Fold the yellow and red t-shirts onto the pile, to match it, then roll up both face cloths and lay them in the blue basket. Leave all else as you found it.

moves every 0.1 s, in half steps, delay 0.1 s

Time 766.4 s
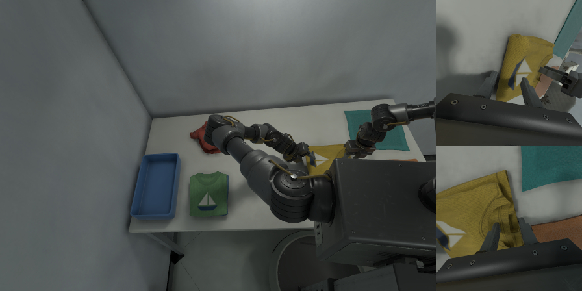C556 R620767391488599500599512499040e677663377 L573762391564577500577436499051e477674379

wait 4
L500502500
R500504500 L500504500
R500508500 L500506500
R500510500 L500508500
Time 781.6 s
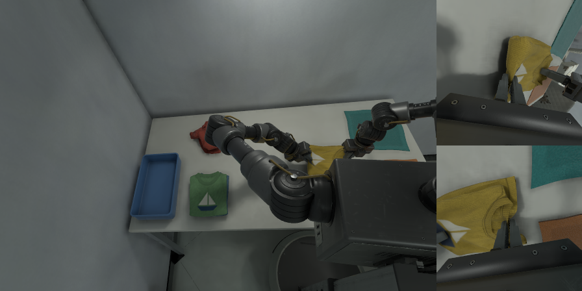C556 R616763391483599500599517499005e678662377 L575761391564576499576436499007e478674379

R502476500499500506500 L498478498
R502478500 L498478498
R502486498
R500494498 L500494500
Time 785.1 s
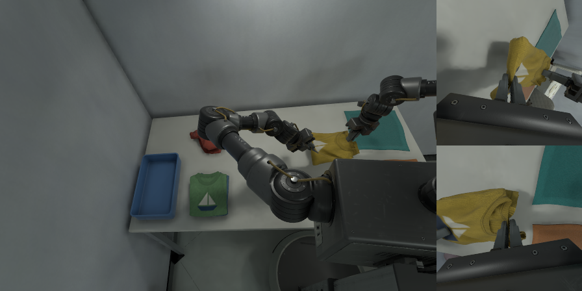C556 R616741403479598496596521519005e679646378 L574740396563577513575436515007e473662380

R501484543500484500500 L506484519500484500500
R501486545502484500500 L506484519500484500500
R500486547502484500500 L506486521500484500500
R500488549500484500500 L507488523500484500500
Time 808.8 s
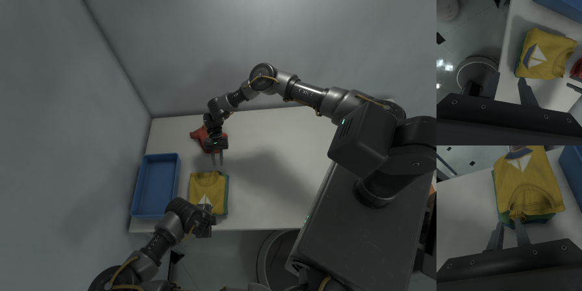C556 R466747384499579438400500502024e524654417 L460733315501597525502475597039e428643250

R499528476
R498536470
R499530476
R498522482
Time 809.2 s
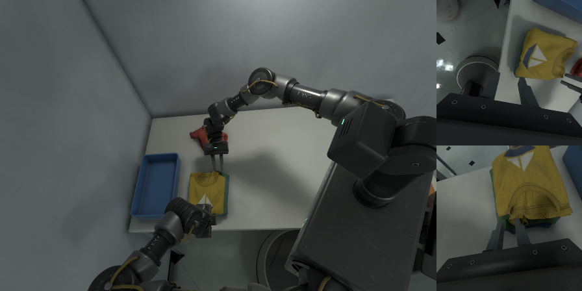C556 R466752380499579438400500502024e523657415 L459733315501597525502475597039e428643250

R501516485502500498500
hold
R500502498500500500500
hold
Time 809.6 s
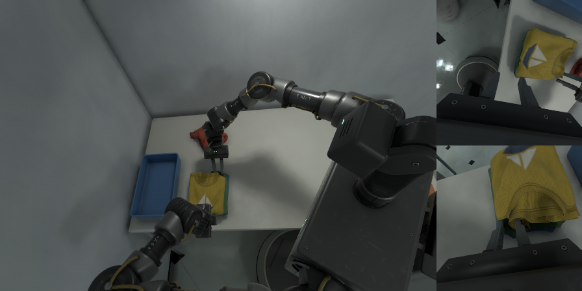C556 R466755378500579439400501502024e521659413 L459733315501597525502475597039e428643250

R500500500500500500494
R502500500500500500500
hold
R500498500
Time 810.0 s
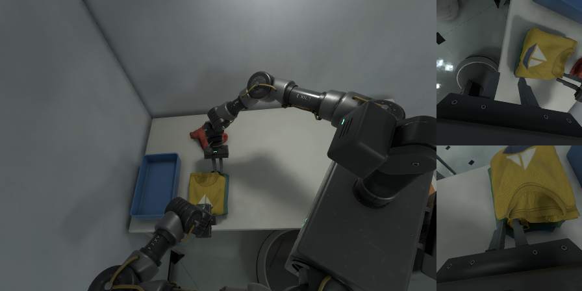C556 R466755378499579439400500502018e521659414 L459733315501597525502475597039e428643250

hold
R500498500500500500494
R500500500
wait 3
R500500500500500500496
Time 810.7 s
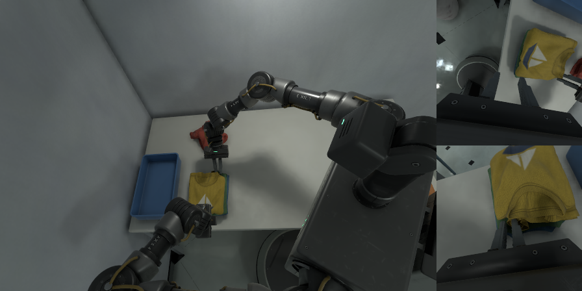C556 R466755378499579438400500502012e522659414 L459733315501597525502475597039e428643250

hold
hold
hold
R502500500500500500495
hold
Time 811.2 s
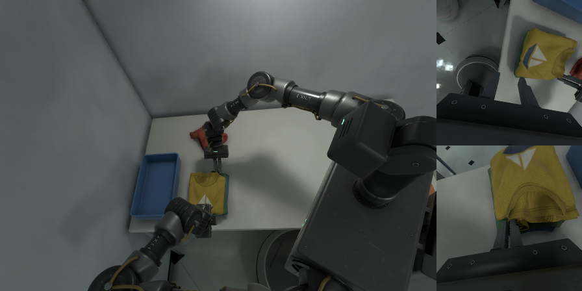C556 R466755378499579438400500502006e521659414 L459733315501597525502475597039e428643250

hold
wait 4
R502500500
R506500501
R510500500
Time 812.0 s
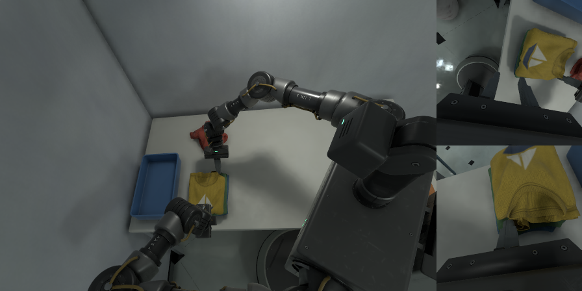C556 R466755378499579438400500502000e522659414 L459733315501597525502475597039e428643250

R515502501
R516502501
R521504502
R525504501
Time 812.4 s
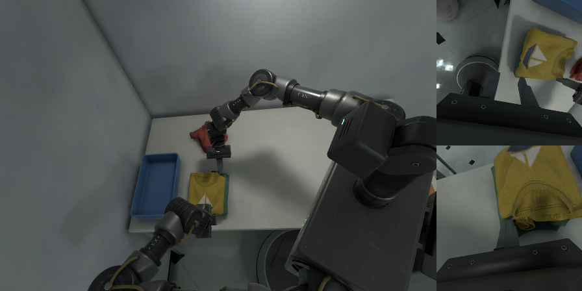C556 R469755378499579438400500502000e523659416 L459733315501597525502475597039e428643250

R529506500
R533504501
R527504502
hold
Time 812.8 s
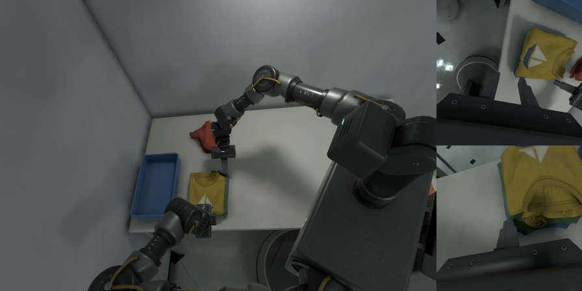C556 R475756378499579438400500502000e527658420 L459733315501597525502475597039e428643250

R504500499
hold
hold
hold
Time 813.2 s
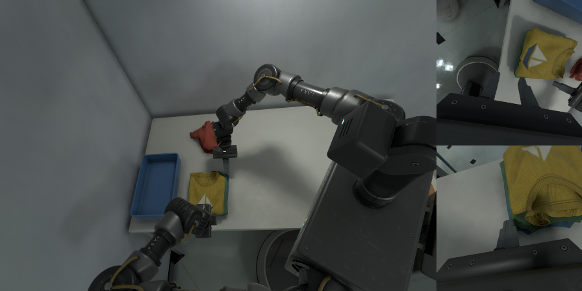C556 R476756378499579438400500502000e528658421 L459733315501597525502475597039e428643250

hold
R497490515506500501510
R494482528510500500517
R488476531514500499500
R487480525514500499516
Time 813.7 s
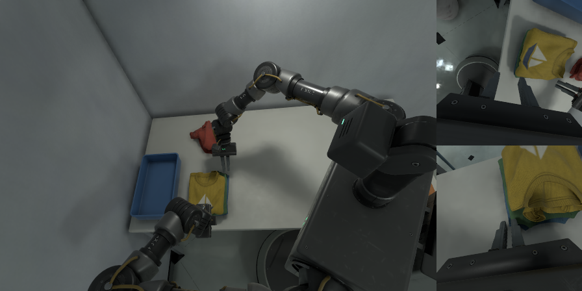C556 R475754382499581442400500502017e528656421 L459733315501597525502475597039e428643250

R483484518515500501500
R478486513513500501500
R474492501514498499500
R468494494514500499500
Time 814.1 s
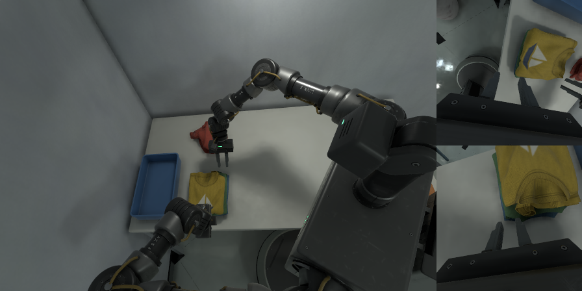C556 R471751385499586450400500502026e526651419 L460733315501597525502475597039e428643250

R467498489516500501500
R473500487515500501500
R483502485510500500500
R493504487
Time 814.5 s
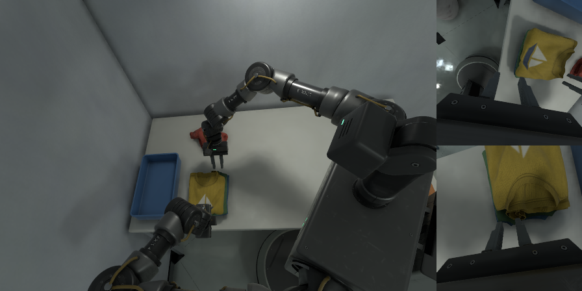C556 R465751383499591459400500501026e520648413 L459733315501597525502475597039e428643250

R499510488
R502514489
R500520490
R500522490
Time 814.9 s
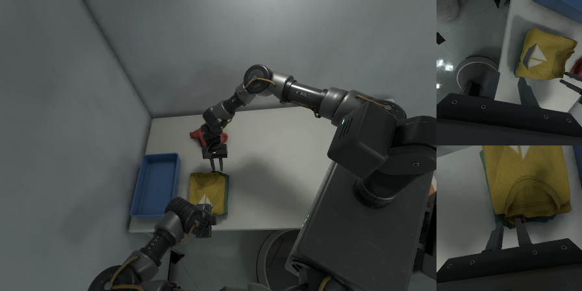C556 R465752380499591459400500502026e518649411 L460733315501597525502475597039e428643250

R501516494
hold
hold
hold
hold
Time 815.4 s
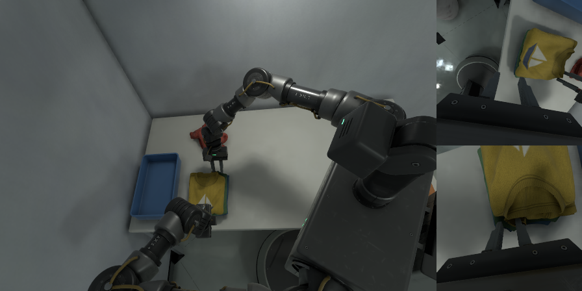C556 R465755379499591459400500502026e518652410 L460733315501597525502475597039e428643250

R500502500
R500506500
R500510498
R500510498
R500510500
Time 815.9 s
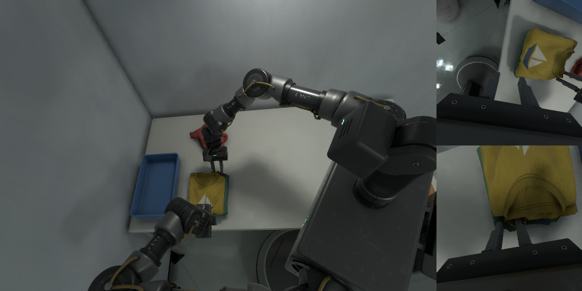C556 R465756379499591459400500502026e518653410 L459733315501597525502475597039e428643250

R500510500
R500508500
R502508500
R500500500
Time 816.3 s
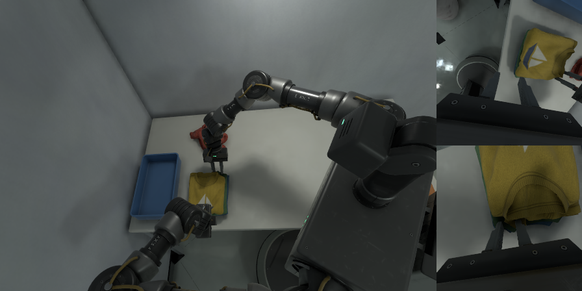C556 R465758379499591459400500502026e517654410 L460733315501597525502475597039e428643250

hold
hold
hold
hold
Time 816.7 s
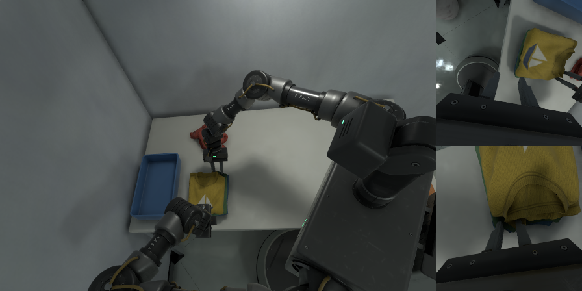C556 R465758379499591459400500502026e517654410 L459733315501597525502475597039e428643250

hold
hold
R500502500
R500502500500498500495
hold
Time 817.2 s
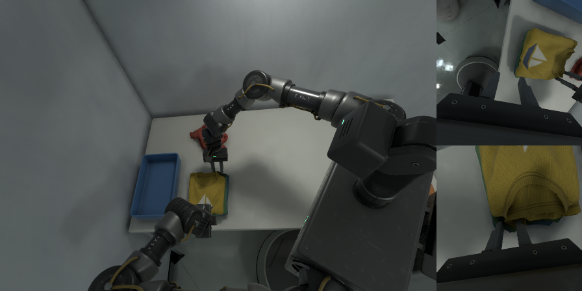C556 R465758379499591459400500502026e517654410 L460733315501597525502475597039e428643250

R500502500500500500500
hold
R502502500500500500496
hold
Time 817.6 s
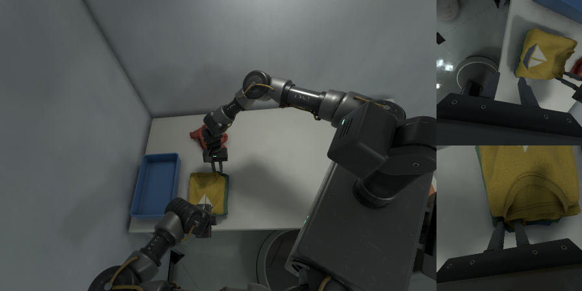C556 R465758379499591459400500501021e517654410 L459733315501597525502475597039e428643250

R502502500500500498496
hold
R502502500500500500497
hold
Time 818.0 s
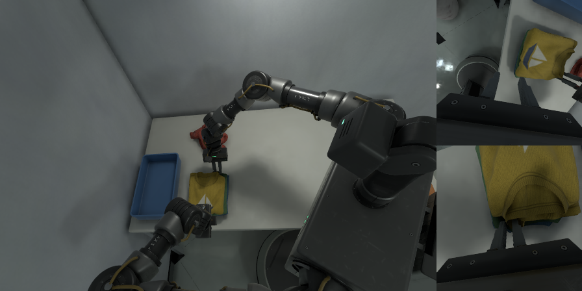C556 R465758379499591459400500501010e517654409 L459733315501597525502475597039e428643250

hold
hold
R502502500500500498497
R502502500500500498508
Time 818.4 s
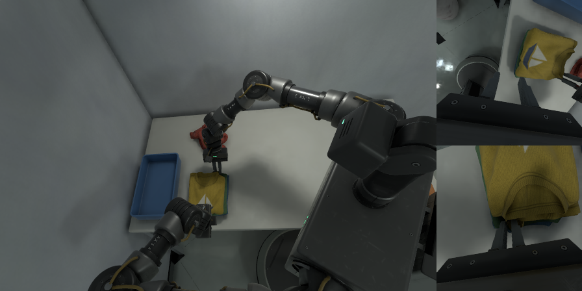C556 R465758379499591459400499501006e517654410 L460733315501597525502475597039e428643250

hold
hold
R500502500500500500497
hold
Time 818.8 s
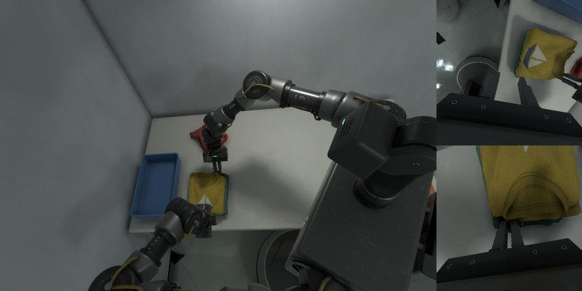C556 R465758379499591459400500501009e517654410 L460733315501597525502475597039e428643250

hold
R500504500500500500504
R500502500500500500495
hold
hold
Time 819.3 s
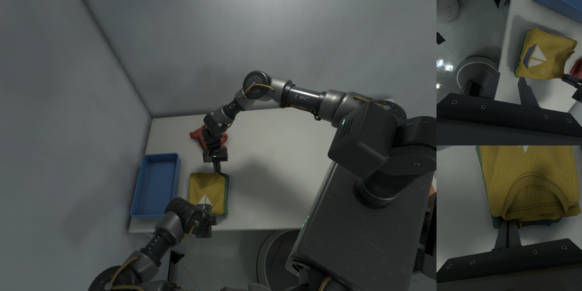C556 R465758379499591459400500501002e517654410 L460733315501597525502475597039e428643250

hold
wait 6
R504496501
R511494504502502500500
R513494503
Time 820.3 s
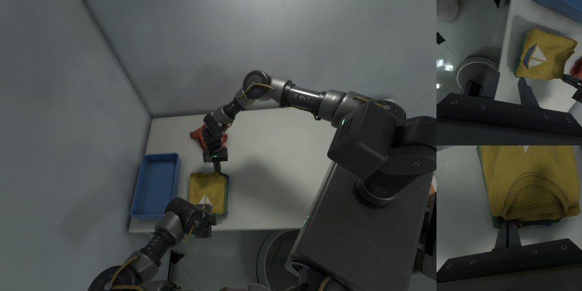C556 R465758379499591459400500501002e517654410 L459733315501597525502475597039e428643250

R515496503
R515498501
R517500503
R516502501e513508516
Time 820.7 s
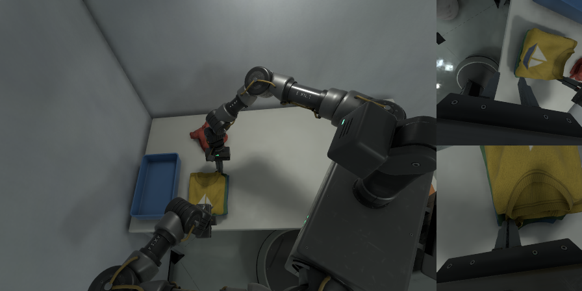C556 R468757380499592460400500502002e519652412 L460733315501597525502475597039e428643250

R518502500e516510517
R520502500
R520502500
R520504500
